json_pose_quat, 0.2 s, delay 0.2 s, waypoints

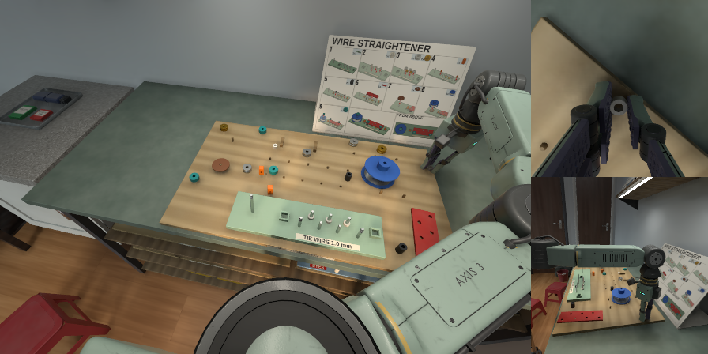R 795 -370 795, 0 0 -100, -75 -67 0, 14. Base. Camera 231 16 1315, 62 13 -77, 21 -98 0
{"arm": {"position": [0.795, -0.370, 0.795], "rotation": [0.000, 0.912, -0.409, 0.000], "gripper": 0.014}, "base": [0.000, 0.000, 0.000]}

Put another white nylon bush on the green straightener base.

{"arm": {"position": [0.758, -0.333, 0.839], "rotation": [-0.001, 0.913, -0.407, 0.001], "gripper": 0.011}}
